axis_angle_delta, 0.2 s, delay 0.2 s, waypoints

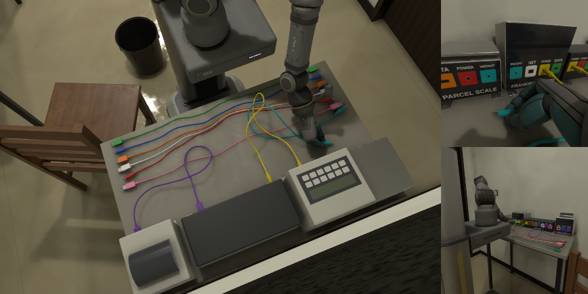R 490 204 15, 42 52 -75, 78 -62 0, 0, tips 8 30 104, 15 48 106, 6 38 53. Base. Camera 732 -175 974, -34 9 -94, 37 93 -5

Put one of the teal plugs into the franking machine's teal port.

position: -0.1 -0.1 1.1; rotation: -0.61 -0.78 0.15 0.3; gripper: 0.3; thumb: 0.0 -0.3 -0.1; index: 0.1 0.2 0.0; middle: 0.0 0.0 0.1
base: 0.0 0.0 0.0
